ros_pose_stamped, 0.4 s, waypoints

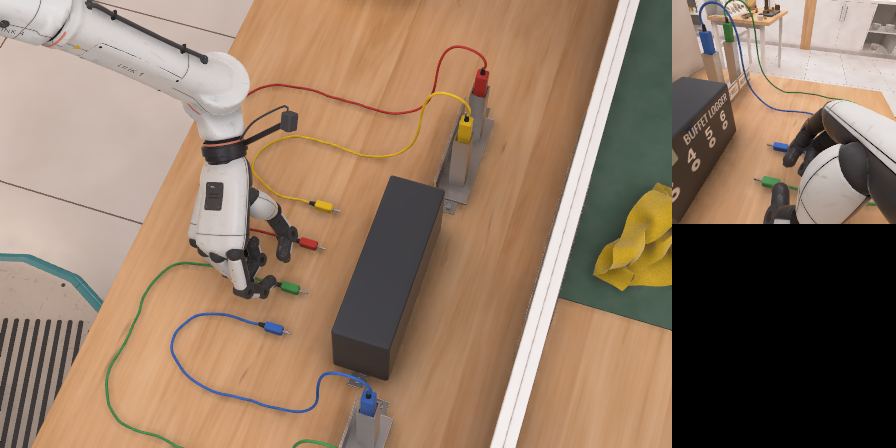R 654 -20 836, 48 -18 -86, -37 -93 -1, 12, tips 25 43 155, 25 91 157, 9 62 105, -14 57 94, -31 55 84. Base. Camera 803 -784 2305, -4 50 -86, 100 4 -2
pose: {position: {x: 0.6539, y: -0.0199, z: 0.8359}, orientation: {x: 0.947, y: -0.182, z: 0.260, w: 0.047}}
gripper: {position: 0.0120}
thumb: {thumb_x: 0.0245, thumb_y: 0.0429, thumb_z: 0.1545}
index: {index_x: 0.0245, index_y: 0.0906, index_z: 0.1568}
middle: {middle_x: 0.0092, middle_y: 0.0619, middle_z: 0.1054}
ring: {ring_x: -0.0139, ring_y: 0.0569, ring_z: 0.0942}
little: {little_x: -0.0306, little_y: 0.0553, little_z: 0.0845}
base: {forward: 0.0000, left: 0.0000, turn_left: 0.000}

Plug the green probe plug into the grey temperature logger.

pose: {position: {x: 0.6634, y: -0.0263, z: 0.7945}, orientation: {x: 0.948, y: -0.185, z: 0.256, w: 0.046}}
gripper: {position: 0.0123}
thumb: {thumb_x: 0.0248, thumb_y: 0.0426, thumb_z: 0.1544}
index: {index_x: 0.0245, index_y: 0.0901, index_z: 0.1567}
middle: {middle_x: 0.0091, middle_y: 0.0620, middle_z: 0.1057}
ring: {ring_x: -0.0140, ring_y: 0.0570, ring_z: 0.0944}
little: {little_x: -0.0304, little_y: 0.0553, little_z: 0.0843}
